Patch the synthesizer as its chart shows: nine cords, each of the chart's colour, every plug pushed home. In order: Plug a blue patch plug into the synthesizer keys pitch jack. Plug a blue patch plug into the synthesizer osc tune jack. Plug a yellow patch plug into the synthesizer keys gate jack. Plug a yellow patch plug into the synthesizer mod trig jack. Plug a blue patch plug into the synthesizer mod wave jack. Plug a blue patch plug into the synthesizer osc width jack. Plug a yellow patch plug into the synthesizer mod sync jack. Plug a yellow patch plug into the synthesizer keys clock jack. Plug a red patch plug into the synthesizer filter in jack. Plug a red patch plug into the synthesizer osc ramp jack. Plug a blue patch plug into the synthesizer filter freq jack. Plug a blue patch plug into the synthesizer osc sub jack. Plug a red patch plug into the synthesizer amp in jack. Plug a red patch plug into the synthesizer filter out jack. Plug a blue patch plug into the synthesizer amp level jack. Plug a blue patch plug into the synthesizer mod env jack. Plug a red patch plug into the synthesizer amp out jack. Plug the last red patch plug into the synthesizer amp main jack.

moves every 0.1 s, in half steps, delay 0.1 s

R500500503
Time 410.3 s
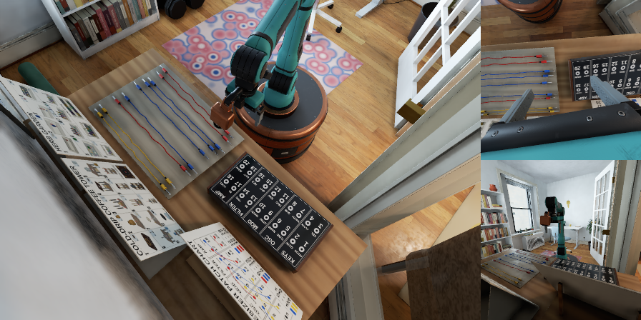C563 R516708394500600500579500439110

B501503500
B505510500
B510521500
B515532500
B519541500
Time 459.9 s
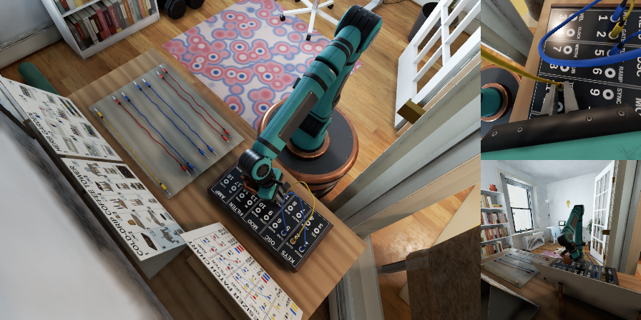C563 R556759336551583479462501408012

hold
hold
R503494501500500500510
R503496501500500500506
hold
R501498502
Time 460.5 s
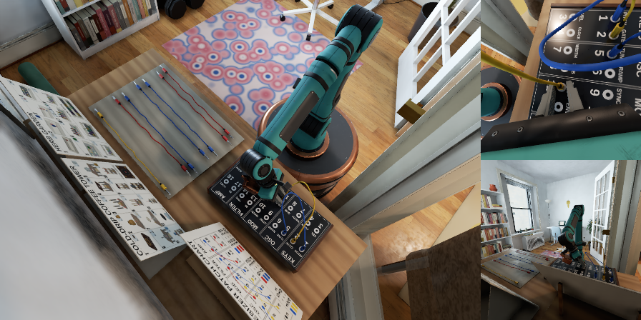C563 R556759336551584480462501408018

R497492503
R493484505
R484466509
R474444511496496502500
R470412512486488508503
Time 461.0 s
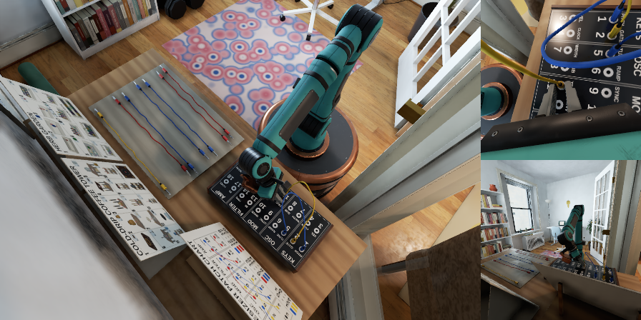C563 R554755337551584480462501408018

R478380509470476517500
R476366509456460525500
R463374515448444532500
R436410525445432533500
R409456539444424533500
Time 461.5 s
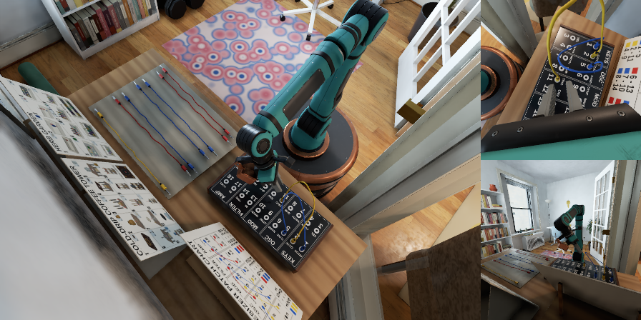C563 R547730340544584469491470405021

R389498547445422532500
R381526553446422530500
R381536556446422529500
R379542556445422532500
R379542557444422534500
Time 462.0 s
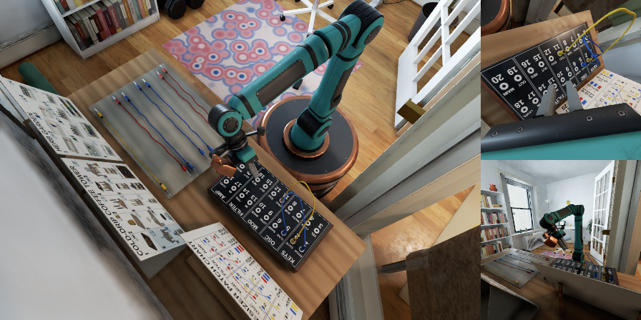C563 R522731350546580461552440439021

R384540556443422536500
R386540555441424537500
R390538554440426539500
R391540554438428540500
R393542555437428542500
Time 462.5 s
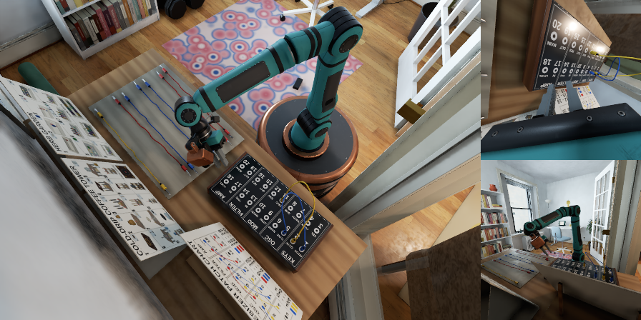C563 R495740363550573454585448510021

R396548553439432541500
R404556548443438539500
R420566542450448531500
R437574533461460520500
R459572523473472512500
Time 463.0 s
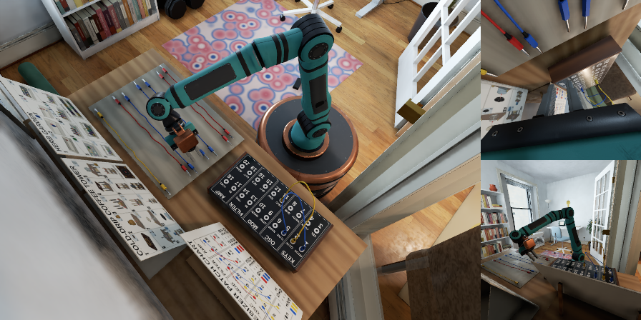C563 R473753374554565447576489565021

R474556514483482507500
R487534507490490504500
hold
hold
R501498501
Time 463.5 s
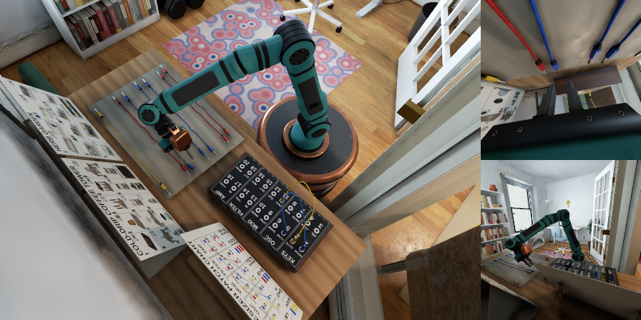C563 R468763376558561446568500573021

hold
hold
R503512500501502501500
R503530497503504503500
R503546497503506503500
R501550499
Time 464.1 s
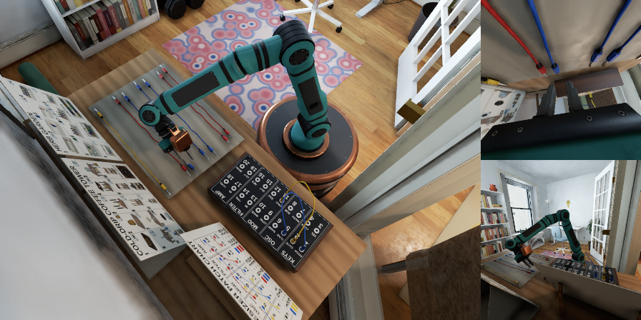C563 R468767376556563446569500572021

R503540500
R503528500
R503514500
hold
hold
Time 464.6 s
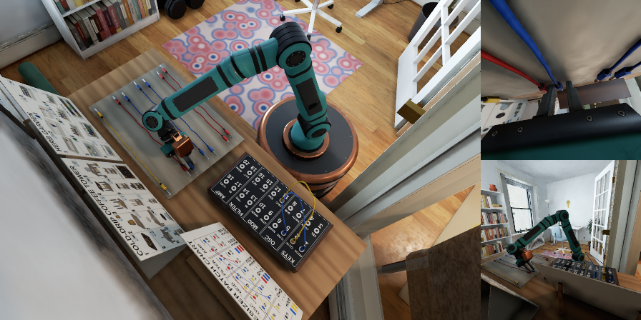C563 R468774376555563445570500571021

R503500500500502500479
hold
hold
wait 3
R503490500
R503476500501500501500
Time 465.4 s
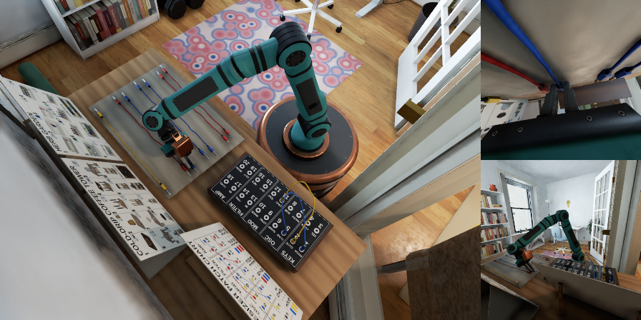C563 R468774376555563445571500570012

R506446497501498504500
R511414494501498507500
R521382487501496513500
R533364476506496517500
R553366462518496519500
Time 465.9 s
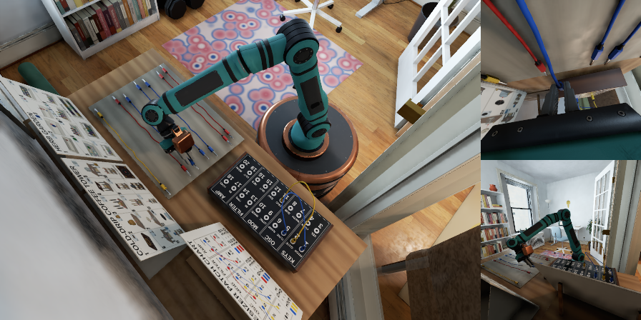C563 R469761375553566446570502571012

R570380449534496515500
R591412433552498508500
R603440422568502505500
R613468416579508508500
R618480414580512514500
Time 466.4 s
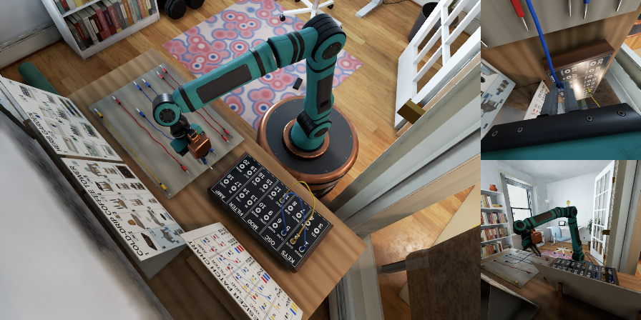C563 R485738363547583470569487571012

R619488415579514524500
R617490416574516534500
R614492416568516543500
R611490418561518549500
R609492420555518557500
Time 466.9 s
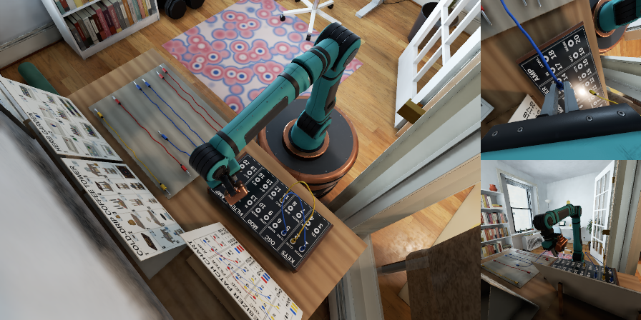C563 R511735343528594521581465547012

R607498423549518564500
R588518437543516563500
R562542456537516557500
R532560476526514539500
R513564491515508521500
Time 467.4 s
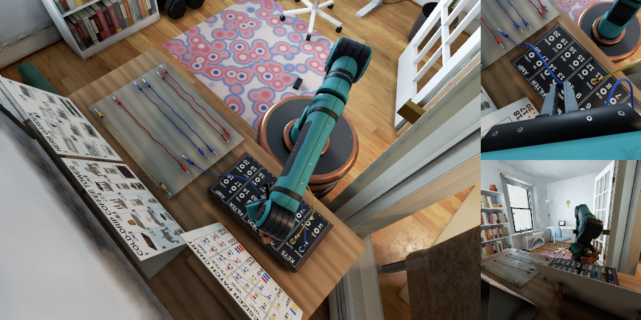C563 R533739327489581557597497524012

R504550501
R499532504
R499516504
hold
hold
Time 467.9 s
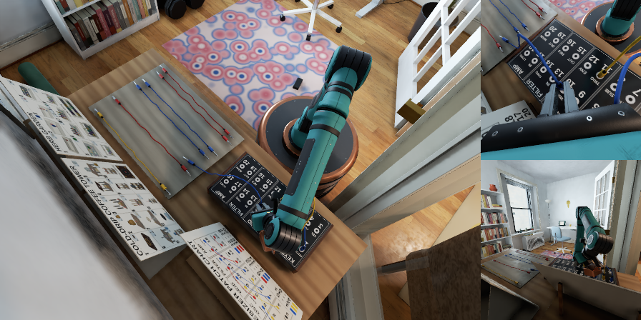C563 R534749326486578561598501522012

R500496502500500502500
hold
hold
hold
hold
R501504504498500500500
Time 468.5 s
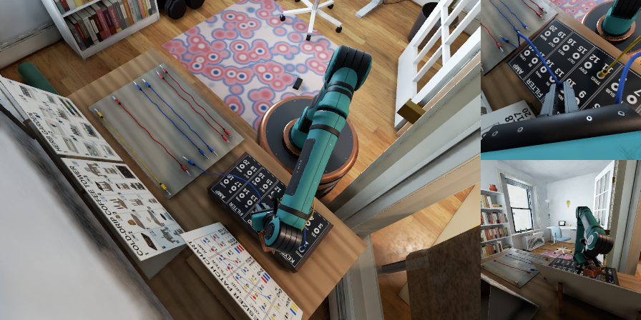C563 R533749326485578561598502522012

R499510504
R499518504
R499524504498500500500
R501526504
R501528504
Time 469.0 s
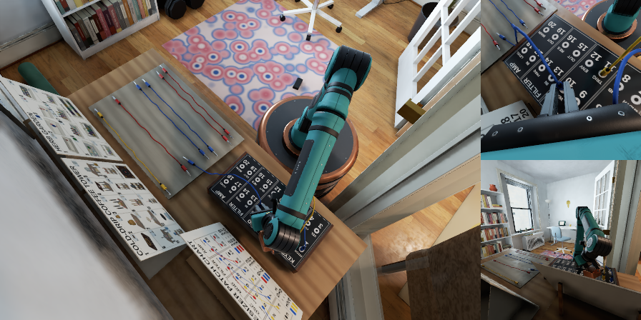C563 R533753327485578560598502522012

R500528502
R500532502
R499538504
R499538504
R499534504
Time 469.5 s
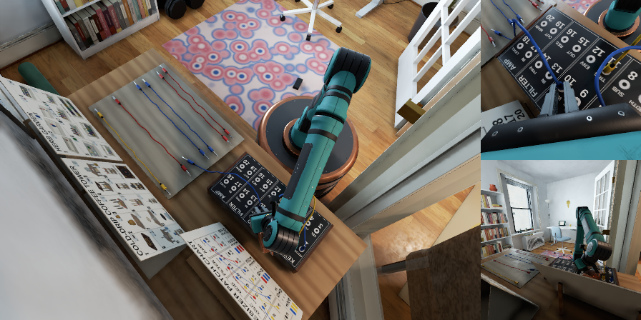C563 R533759326485578560597502522012

hold
R501514504
R501512504
R501504504
R501496504
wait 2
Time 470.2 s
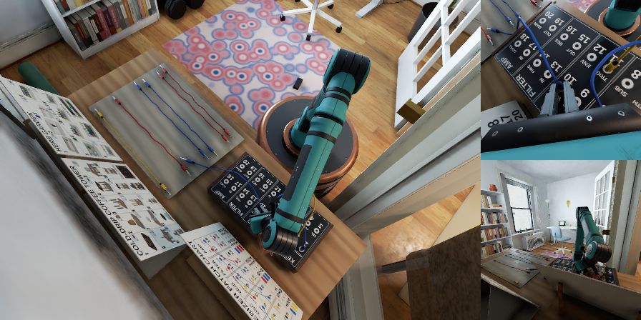C563 R533759326485578560598501522012

hold
hold
R501496504500500500510
R501496504500502498506
hold
R500496502500500500500
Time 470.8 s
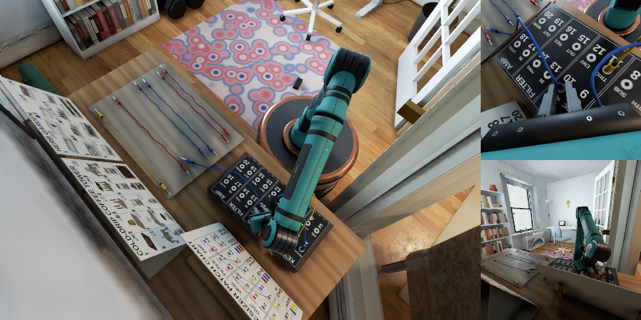C563 R534759327486579560598501522018

R500492498
R502484492
R504468482498500502500
R507446469495502503500
R508412467485506511503
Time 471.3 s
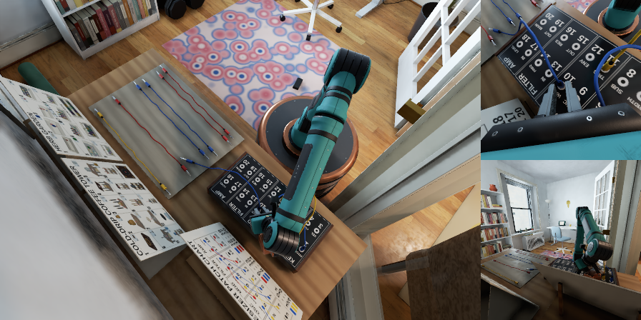C563 R534756324485579559598502522018

R504380474470512522500
R485370501458526536500
R458384531447544545500
R425424560445560549500
R402466584448570548500
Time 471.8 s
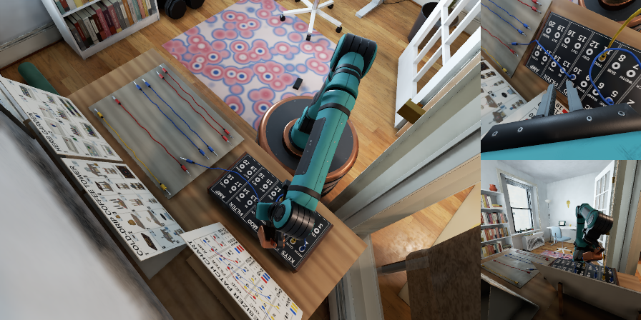C563 R528730325474589538595531492021

R390502598452578546500
R383520604453580544500
R382528608452582542500
R384534608454580539500
R385538608453580538500
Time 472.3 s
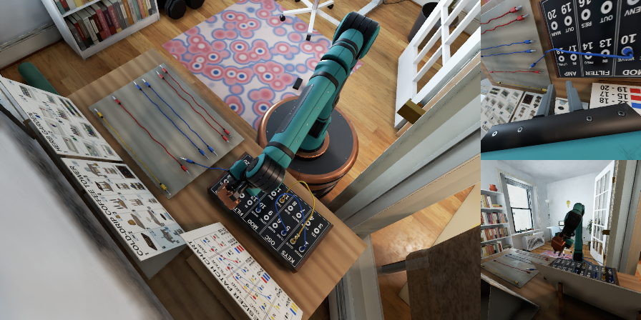C563 R505733345464590525561543433021

R387544607453580535500
R390548607452578534500
R394554605455576531500
R400562597458570527500
R411568585465564522500
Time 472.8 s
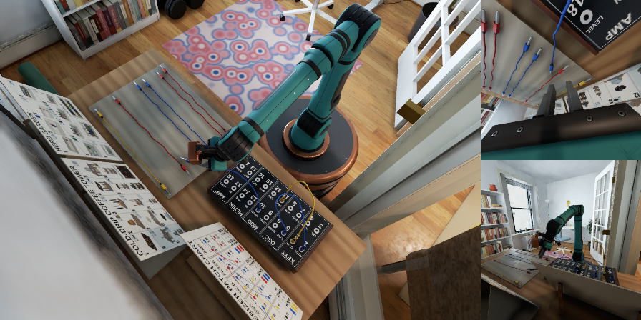C563 R478745370454587517494516402021

R426576571471552516500
R444584554481540509500
R462578538488528503500
R478560524494518500500
R490536512
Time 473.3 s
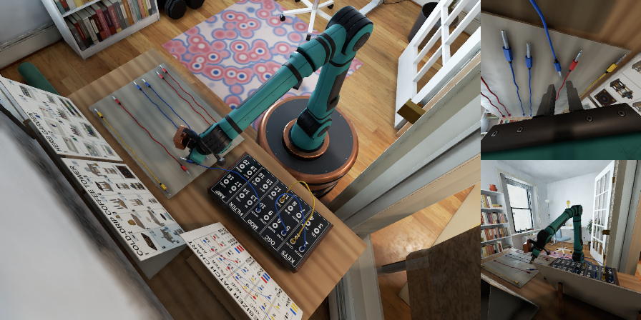C563 R466762381454587518464500407021

R496516506500504500500
hold
hold
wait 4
R504496498
hold
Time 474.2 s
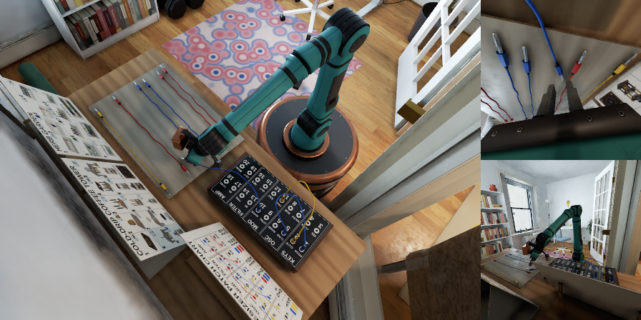C563 R465764382454587519462500407021

hold
R503498501
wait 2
R503514501500496500500
R502530499500494500500
R502546499500494500500
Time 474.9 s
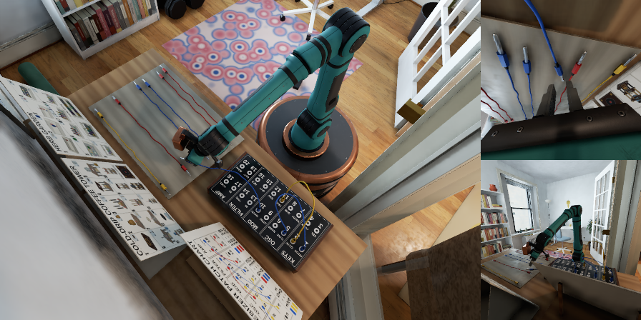C563 R465764382454587519463500407021

R502548499500494500500
R504542500
R503528501
hold
R503504501
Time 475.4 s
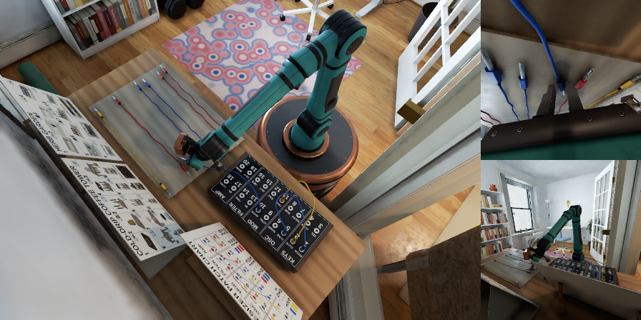C563 R465774382453587517466501406021

hold
R503500501499500498479
hold
hold
hold
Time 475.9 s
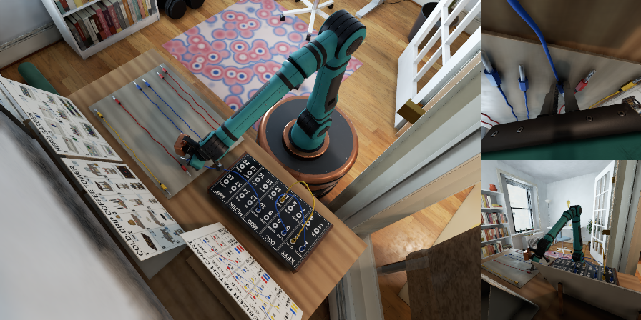C563 R465775382454587517466500406012

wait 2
R502490499
R502476499
R508446497499498503500
R513414495498494507500
R527382486498488511500
R537362479498480518500
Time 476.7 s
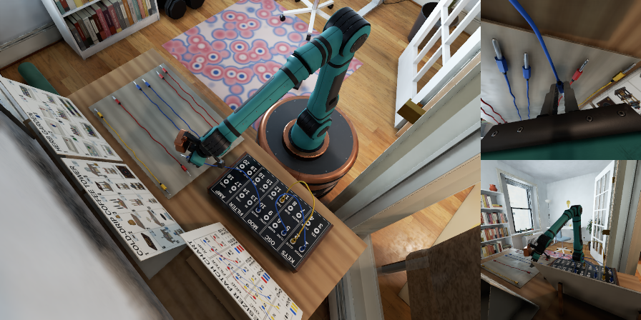C563 R467762381451586514470499405012

R552356471502470518500
R563358464508460521500
R578370454520446518500
R591384447533434519500
R600404441545424517500
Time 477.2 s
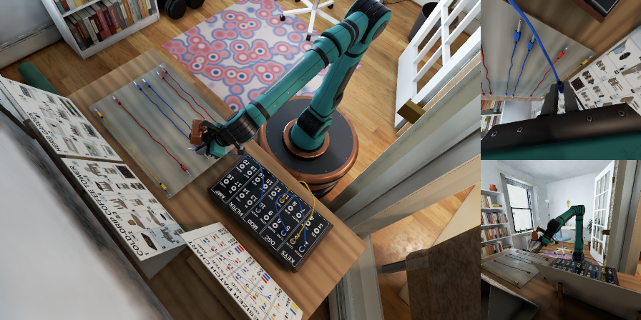C563 R480734373437578504498504400012

R604420440553418518500
R607434438558418517500
R608440438559418519500
R608448438559420519500
R607452439561420523500
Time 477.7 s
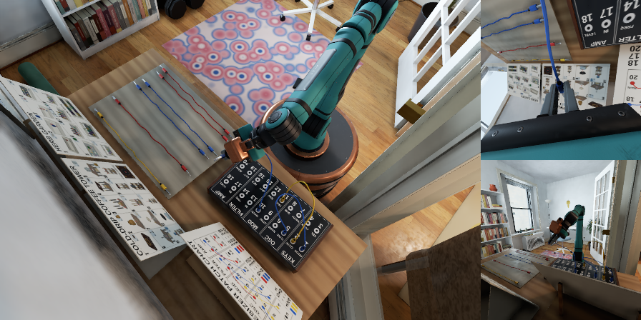C563 R506716358427567492554551433012

R608458441562422525500
R608462440564422526500
R609468440565424527500
R608472441566424529500
R610478441564426532500
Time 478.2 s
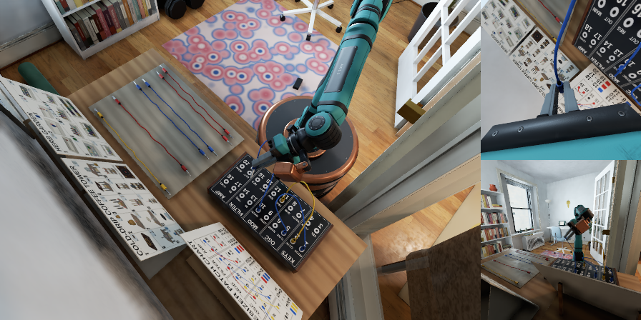C563 R527709345423560479562579497012

R609484440566428533500
R608490441566430534500
R608494442567432538500
R610498442567432541500
R608502442567434543500
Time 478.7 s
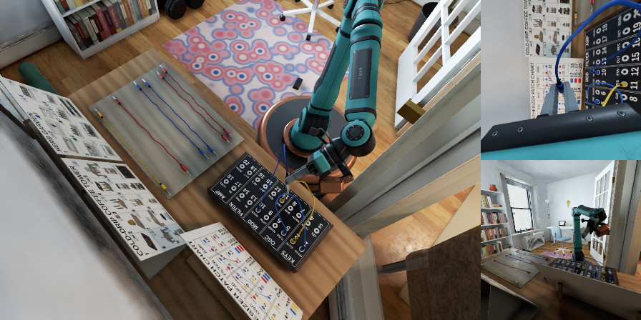C563 R554705331422552464516571568012

R598524446568438544500
R584550454568446541500
R557580469561460532500
R532600484551474521500
R513606498542484514500
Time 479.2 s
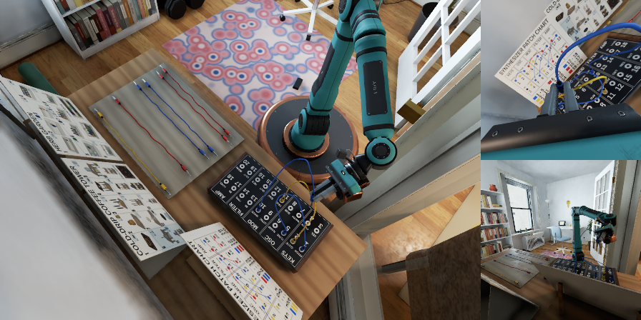C563 R570718322423549459470529591012

R503608503537488510500
R501606504533490508500
R499602504529492507500
R500588504521496506500
R501570503512498503500
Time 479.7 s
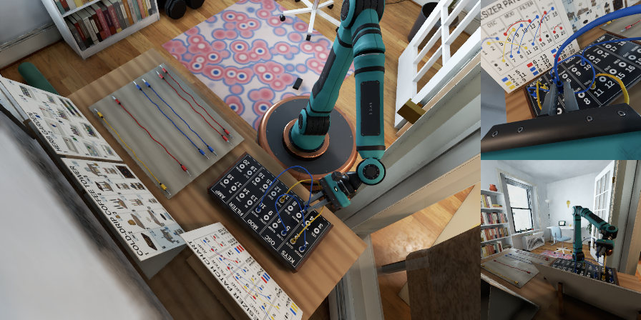C563 R571741322422553466462503592012

R501548503
R501530503
R498516504
hold
R499498502500500500500
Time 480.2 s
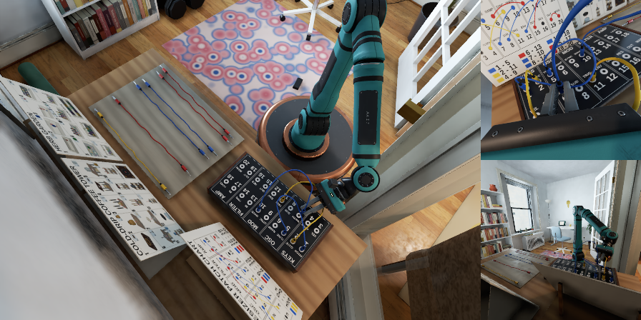C563 R571749322422554467462501592012

hold
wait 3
R498498504
hold
hold
hold
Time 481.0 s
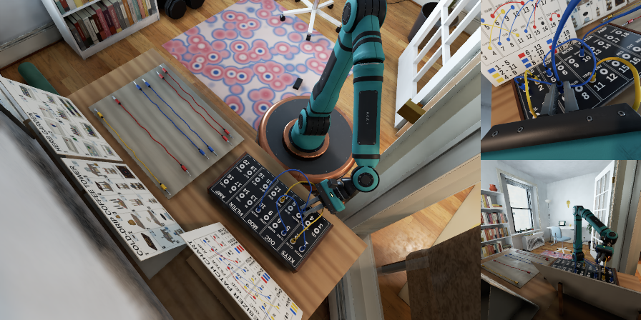C563 R571749322422554467462501592012

R498504504504500502500
R497510503506500500500
R497512503
R498508504
R500510504
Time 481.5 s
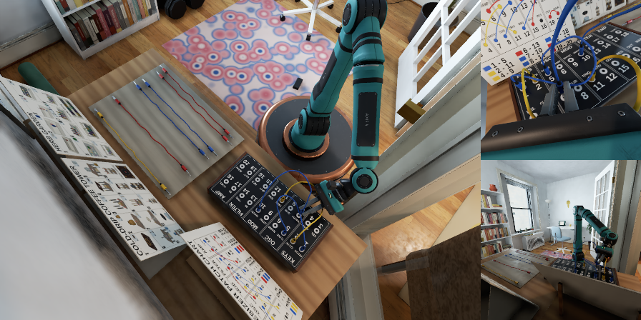C563 R570751322422554469462498592012

R501514503
R499520502
R499524502
R501530503
R501532503
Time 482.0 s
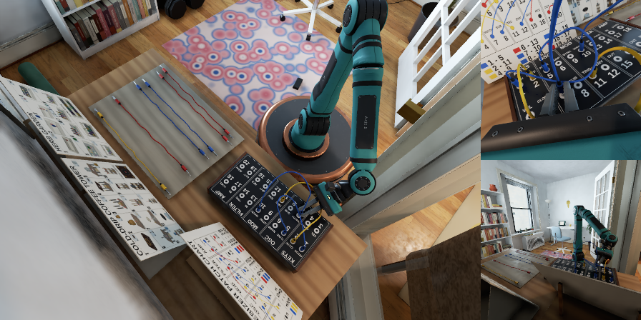C563 R570755322422554468462499592012

R499536502
R498534504
R498528504
hold
hold
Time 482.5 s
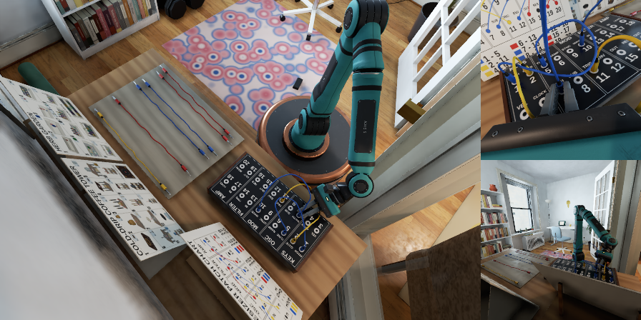C563 R571759322421553468462499592012

R498510504
R498502504
R498496504
R498494504
hold
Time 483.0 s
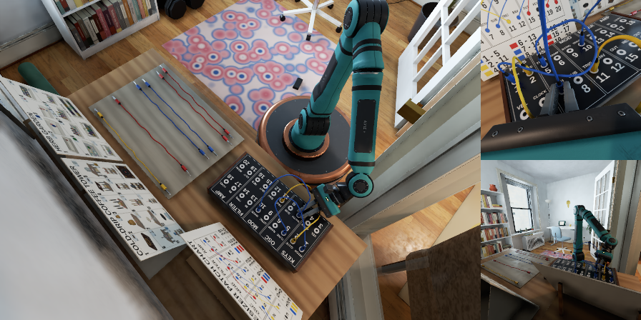C563 R570759322422554468462499592012

hold
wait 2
R498494504500500500510
R498494504500500500506
hold
hold
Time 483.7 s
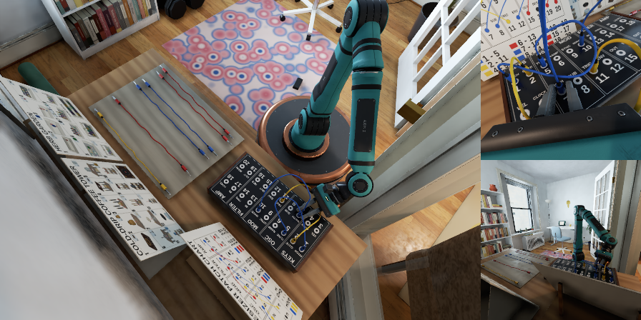C563 R570759322422554468462499592018

R502496501
R508492506
R520484510
R534464517
R546442519496502498503
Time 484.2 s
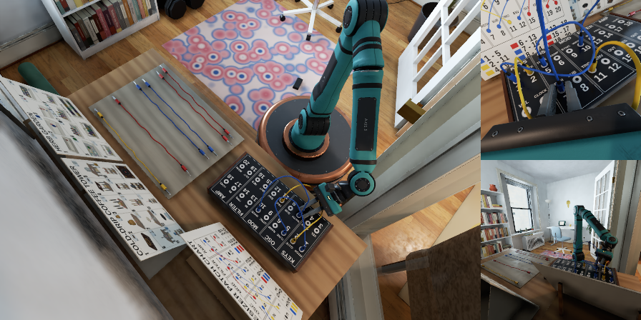C563 R573756324422554468462499592018

R541404517487504495500
R526370511479508489500
R513350505472508484500
R505344504472508483504
R487346506474514478500
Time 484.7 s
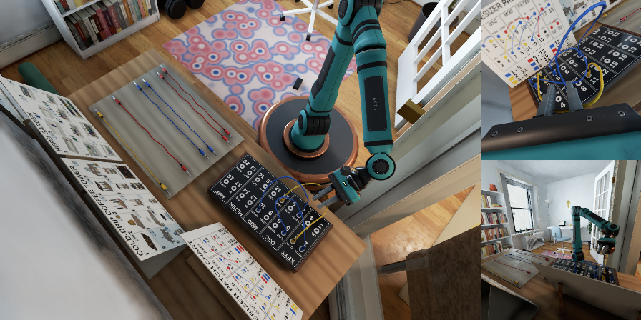C563 R579729326425556464467516593025

R464358511478520473500
R424398519487532464500
R389440527497540460500
R365480528503544456500
R359502529506544454500
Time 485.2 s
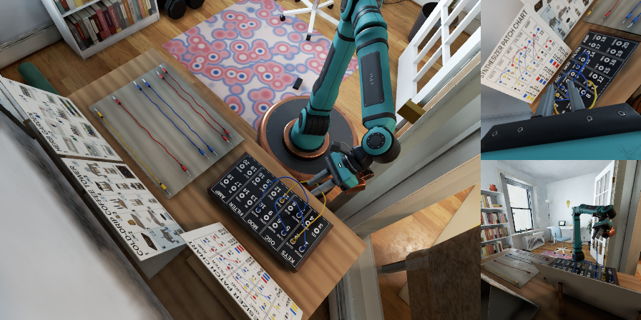C563 R562709329436573476497529596025

R359516529504542454500
R361520530501540454500
R361524530498538454500
R359528530495536452500
R358534529494534452500
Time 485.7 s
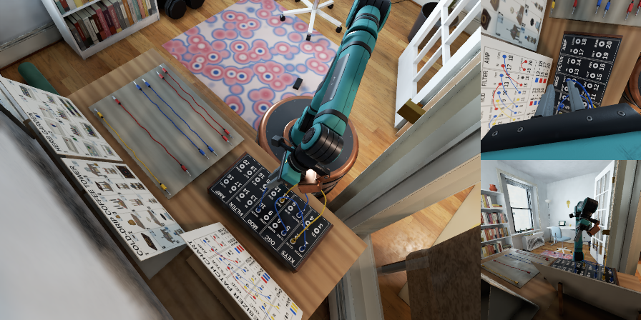C563 R530714335462592492536522591025

R359536529490532452500
R361540528487528453500
R362542528483526452500
R365546526480524453500
R368550528478522455500
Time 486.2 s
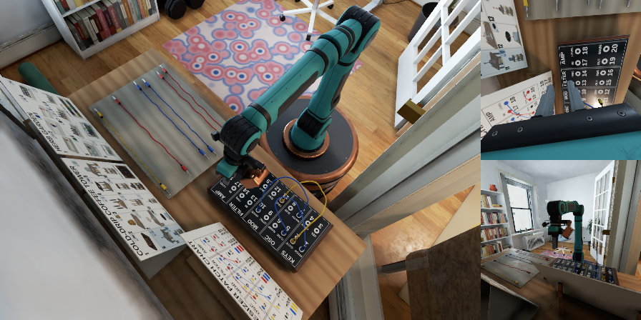C563 R499723341498599486561513578025

R369554527474520457500
R370556527470518459500
R372558526466516461500
R373558525465516462500
R376560524464514463500
